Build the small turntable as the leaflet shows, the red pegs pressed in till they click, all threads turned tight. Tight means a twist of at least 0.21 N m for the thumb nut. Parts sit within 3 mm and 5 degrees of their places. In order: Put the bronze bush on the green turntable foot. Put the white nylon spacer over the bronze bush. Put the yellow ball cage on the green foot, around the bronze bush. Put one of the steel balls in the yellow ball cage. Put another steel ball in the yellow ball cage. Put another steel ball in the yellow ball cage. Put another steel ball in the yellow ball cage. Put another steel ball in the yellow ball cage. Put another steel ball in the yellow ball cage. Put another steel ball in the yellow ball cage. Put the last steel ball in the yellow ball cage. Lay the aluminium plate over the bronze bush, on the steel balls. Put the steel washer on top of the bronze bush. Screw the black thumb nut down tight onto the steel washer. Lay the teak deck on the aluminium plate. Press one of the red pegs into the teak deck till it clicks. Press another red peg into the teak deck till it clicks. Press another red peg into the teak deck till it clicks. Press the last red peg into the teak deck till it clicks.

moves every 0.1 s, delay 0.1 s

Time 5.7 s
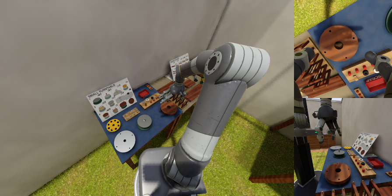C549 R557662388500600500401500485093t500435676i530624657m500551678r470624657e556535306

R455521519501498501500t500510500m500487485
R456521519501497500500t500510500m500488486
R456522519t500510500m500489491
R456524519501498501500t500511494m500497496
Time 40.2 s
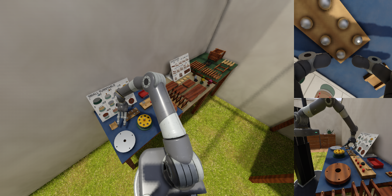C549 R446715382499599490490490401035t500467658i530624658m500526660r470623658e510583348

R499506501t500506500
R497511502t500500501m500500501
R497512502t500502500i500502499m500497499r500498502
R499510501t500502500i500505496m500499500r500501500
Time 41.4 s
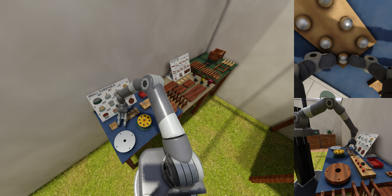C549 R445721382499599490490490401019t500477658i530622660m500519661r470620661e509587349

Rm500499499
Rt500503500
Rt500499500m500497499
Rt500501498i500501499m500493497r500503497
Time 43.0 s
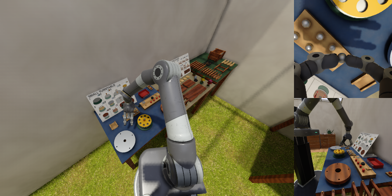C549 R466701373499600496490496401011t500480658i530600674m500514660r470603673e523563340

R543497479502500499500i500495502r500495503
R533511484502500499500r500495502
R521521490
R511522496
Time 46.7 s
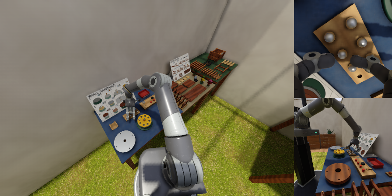C549 R461717396501599489507489401024t500475658i530625657m500522660r470624657e519588352

R500506500t500503500m500495500
R500503500t500504500m500494500
Rt500504500m500495500
Rt500504500m500500499
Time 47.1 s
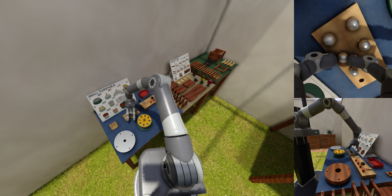C549 R461720396501599489507489401016t500478658i530625657m500517660r470624657e519590353

Rt500504500
Rt500500499m500499499
Rt500501498i500498502m500494498r500498501
Rt500502497i500493506m500490496r500493506
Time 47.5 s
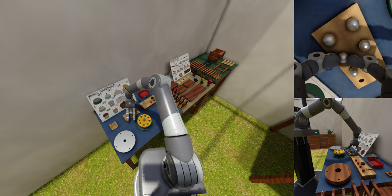C549 R461720396501599489507489401013t500481658i530625657m500517660r470624657e519590353

Rt500505497m500489495r500493506
Ri500493506r500492506
R500494501i500492506m500490496r500492506
R501487500i500492506r500492506
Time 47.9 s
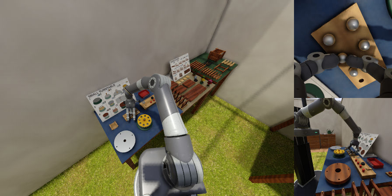C549 R461720396501599489507489401011t500481657i530618662m500515660r470617663e519590353

R505479495499502500500i500492506r500492505
R511475490498503500500i500492505r500492505
R519473484498504500500r500492505
R526474477497505500500i500497501r500492505
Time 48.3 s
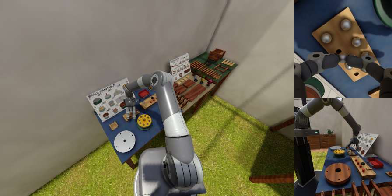C549 R464712394501599488505488401011t500481658i530609669m500515660r470607670e522583351

R531478473496505500500i500496502r500492504
R533484472496505500500i500494503r500494503
R533491471495506500500i500493504r500496502
R531496472495506500500r500496502
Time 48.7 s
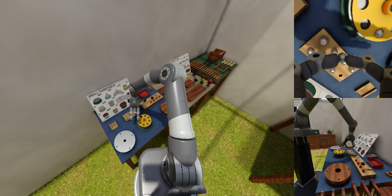C549 R476703383499599485497485401011t500481658i530603673m500515660r470598675e533569345

R525505478496504500500i500496502r500497501
R517512485497503500500
R509514493
R503512497
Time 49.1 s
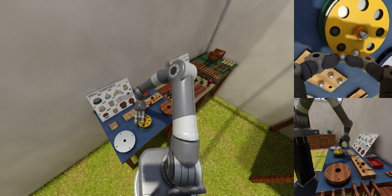C549 R487704373497598480490480403011t500481658i530597676m500515660r470594676e541565343

R500507499
hold
R500500501
hold
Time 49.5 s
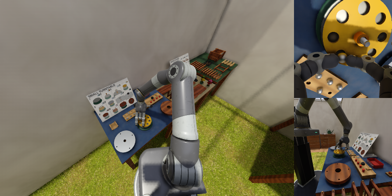C549 R488708372498598479490479403011t500481658i530597676m500515660r470594676e541567344

R500500500t500504498i500499500m500493496
Rt500501499m500497499
Rt500499500i500501500m500501500
Rt500498500i500501500m500502500
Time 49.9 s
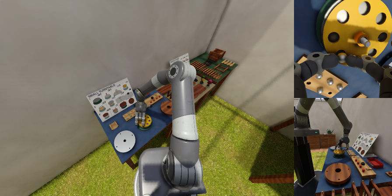C549 R488708372498598479490479403011t500480658i530596676m500515660r470594676e541567344

Rt500496500m500504500
Rt500490500i500512493m500511500r500514493
R500499500t500492500i500516490r500517491
R499492500i500516490r500517490
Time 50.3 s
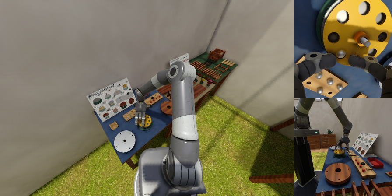C549 R488708372498598479490479403023t500475658i530602673m500521660r470601673e541567344

R496486501t500498500i500516489r500516489
R486489504502500499500i500513491r500514490
R474497507503500499500i500509493r500510492
R463505511503500499500i500504496r500505495
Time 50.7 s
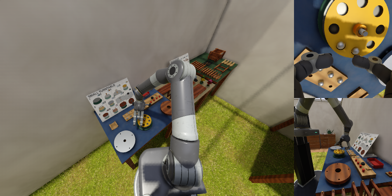C549 R483703374498598481490481402032t500471657i530622660m500526660r470621660e539565343

R457511513504500500500
R458517512505500500500r500502498
R463520510505500500500
R474520507504500500500
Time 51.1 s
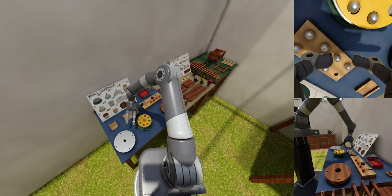C549 R466709379499599486490486401032t500471658i530624657m500526660r470624657e526571346

R486518505
R495511503
hold
hold
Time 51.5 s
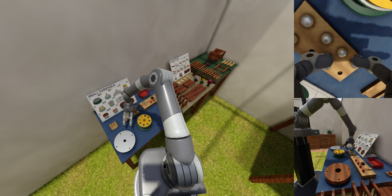C549 R460716380499599489490489401032t500471658i530624657m500526660r470625656e519578348

R500499500501500500500
R500500500
hold
Rt500504500m500496500
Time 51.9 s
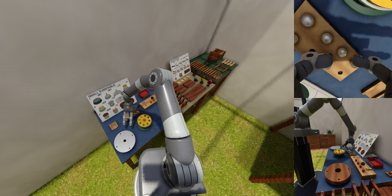C549 R460715381499599490490490401032t500471658i530624657m500526660r470625656e519578348

R500505500t500505500m500495500
R500510500m500495500
R500511500t500504500m500495500
R500509500m500495500
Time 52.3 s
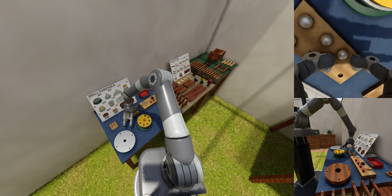C549 R460718381499599490490490401023t500475658i530624657m500522660r470625656e519579349

R500506499t500503500m500495500
R500503500t500503500m500495500
Rt500504500m500495500
Rt500504500m500501500
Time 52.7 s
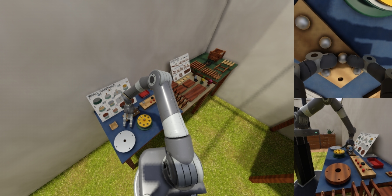C549 R460721380499599490490490401015t500478658i530624657m500517660r470625656e518581350

Rt500504500m500501500
Rt500504500
Rt500500499m500497499
Rt500501498i500496503m500493497r500497503
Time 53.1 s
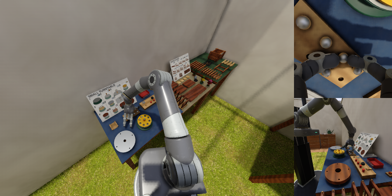C549 R460720381499599490490490401013t500482658i530624657m500518661r470625656e518581349

Rt500503497i500493506m500489495r500494505
R501499500t500505497i500492506m500489495r500493506
R501493500i500492506r500492506
R502485499i500492506r500492506
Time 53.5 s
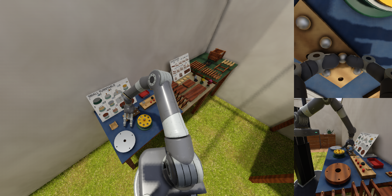C549 R460720381499599490490490401011t500481658i530617663m500516660r470619662e518581349

R510477493501500500500i500492505r500492506
R519472487i500492505r500492505
R528469482502500500500i500492505r500492505
R535470478502500500500i500492504r500492505
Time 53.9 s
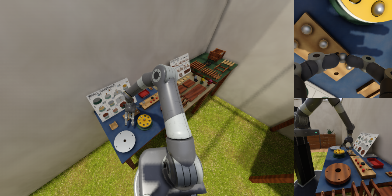C549 R466709377499600492490492401011t500481658i530608669m500515660r470609668e522572346

R538473476502500500500i500492504r500492505
R540477475502500499500i500493504r500492504
R542482474502500499500r500492504
R542488473i500496503r500494503
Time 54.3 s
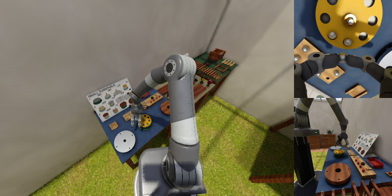C549 R483698366499600496490496401011t500481658i530599674m500515660r470600674e533554334

R542497474501500499500
R538508476502500499500
R527520482
R516527490501500500500
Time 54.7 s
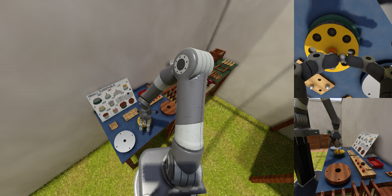C549 R500699355500600499490499401011t500481658i530596676m500515660r470595676e540545325

R507525496
R502518499
R500509500
R500502500
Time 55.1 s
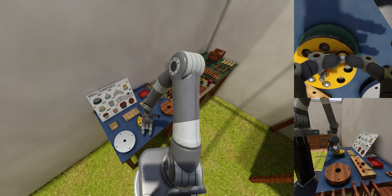C549 R503709353499600500490500401011t500481658i530596676m500515660r470595676e537549329

hold
hold
Rt500504498i500499500m500493497
Rt500501499m500498499
Rt500499500i500501500m500501500
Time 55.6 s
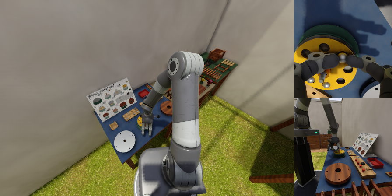C549 R503709353500600500490500401011t500481658i530595676m500515660r470595676e536549330

Rt500498500i500501500m500502500
Rt500496500m500504500
R500498500t500491500i500514492m500511500r500514492
R500490500i500517490r500517491
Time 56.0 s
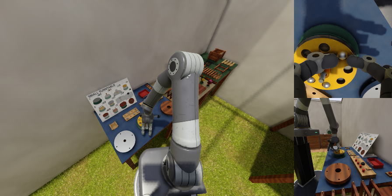C549 R503709354500600500490500401014t500479658i530596676m500517660r470595676e536549330

R499481501i500516490m500507500r500520488
R492473506499498500500i500515489r500516489
R483470512498497500500i500513490r500512490
R471477521498495500500r500508493
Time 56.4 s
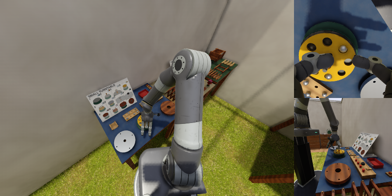C549 R501701355500600500491500400031t500472658i530614665m500526660r470616664e539546325

R461488528498494500500i500505496r500505496
R456499531497494500500i500502498
R456507531497494500500
R457513530498494500500
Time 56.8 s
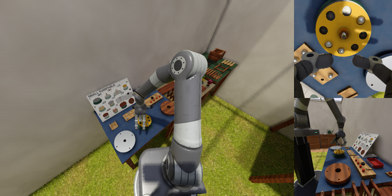C549 R486695366500600496499496400032t500471658i530624657m500527660r470625657e538550330

R458516530499495500500
R460520529499494500500
R462523528498494501500
R465525526498494501500
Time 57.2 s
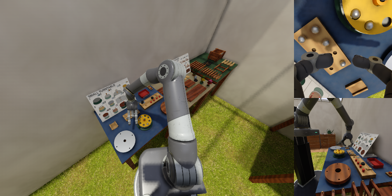C549 R468702379501600492508492401032t500471658i530624657m500527660r470625657e527566343

R470525522499495500500
R478524515500497500500
R487520509
R495511504
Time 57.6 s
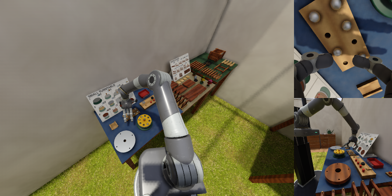C549 R454714388502599488515488402032t500471658i530624657m500527660r470625657e515585351

hold
hold
hold
R500505501t500504500m500496500
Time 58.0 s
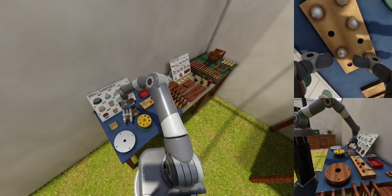C549 R453715389502599489515489402032t500471658i530624657m500527660r470625657e515586351

R500510500500499500500t500505500m500495500
R500511500m500495500
R500509500t500503500m500495500
R500506500t500503500m500495500
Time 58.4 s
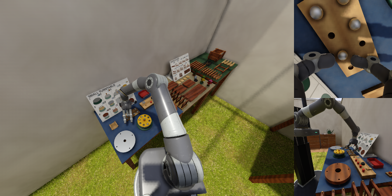C549 R453719389502599489516489402024t500475658i530624657m500522660r470625657e514588351

R500503500t500503500m500495500
R500501500t500503500m500495500
Rt500504500m500500499
Rt500504500m500501500
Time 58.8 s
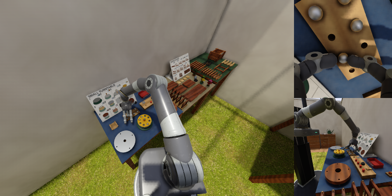C549 R453721389502599489516489402016t500478658i530624657m500518660r470625657e514589352

Rt500504500
Rt500504499
Rt500504499
Rt500500499m500498499
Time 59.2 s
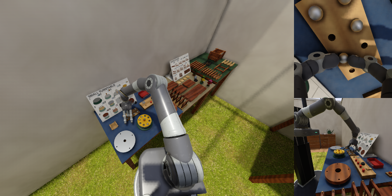C549 R453721389502599490516489402014t500482658i530624657m500519660r470625657e514589352

R500499499t500501498i500496503m500494497r500498502
R500493499t500503497i500493506m500490495r500494505
R502485499t500504498i500492506r500491508
R511478495501501500500t500505497i500492506r500492507
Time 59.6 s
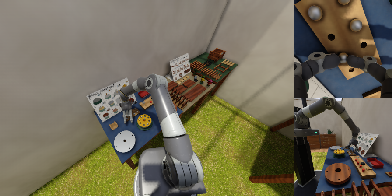C549 R453719389502599489516489402012t500482657i530621660m500517659r470622659e514588351

R520474490501502500500t500506497i500492506r500492506
R530471485501503500500i500492505m500492496r500492506
R536472482502504500500i500492505
R540475480502504500500i500492505r500498501
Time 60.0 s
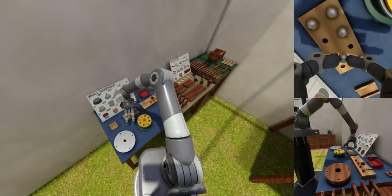C549 R461709385501600492513491401011t500482658i530611667m500517659r470610669e522575347

R542478478501504500500i500492505
R543481478501504500500i500492504
R543484478501503500500i500492504r500497502
R544489477501503500500i500493504r500495503
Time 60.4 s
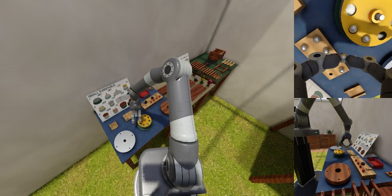C549 R482698375500600496506496400011t500482658i530600673m500517659r470608670e537555335

R545494477502504500500
R544503478502504500500
R540512480501504500500
R529522486500503499500
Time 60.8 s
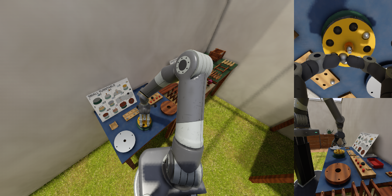C549 R499696366499600499502499400011t500482658i530595676m500517659r470603673e544548328

R516528492500502499500r500498501
R506525496
R502516499
R501507500
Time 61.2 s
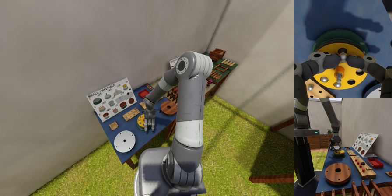C549 R507707361500600499498499400011t500482658i530595677m500517659r470602674e544551331

hold
hold
R500500500501500500500t500504498m500494498r500499500
R500500500t500501499m500498499
